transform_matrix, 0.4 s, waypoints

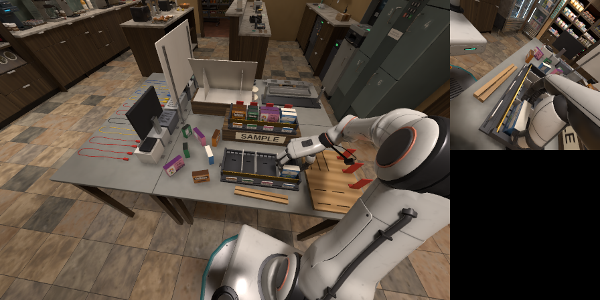R 513 57 79, -1 0 -100, -30 95 1, 76, tips 21 16 177, 33 113 178, 9 113 178, -14 61 79, -31 59 72. Base. Camera 11 188 712, 58 26 -77, 41 -91 0
matrix: -0.954 -0.298 -0.008 0.513 -0.299 0.954 0.004 0.057 0.007 0.006 -1.000 0.079; gripper: 0.076; thumb: 0.021 0.016 0.177; index: 0.033 0.113 0.178; middle: 0.009 0.113 0.178; ring: -0.014 0.061 0.079; little: -0.031 0.059 0.072
base: 0.000 0.000 0.000

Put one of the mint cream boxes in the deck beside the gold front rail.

matrix: -0.954 -0.298 -0.003 0.513 -0.298 0.954 0.005 0.057 0.002 0.006 -1.000 0.075; gripper: 0.062; thumb: 0.021 0.017 0.177; index: 0.033 0.112 0.178; middle: 0.009 0.112 0.178
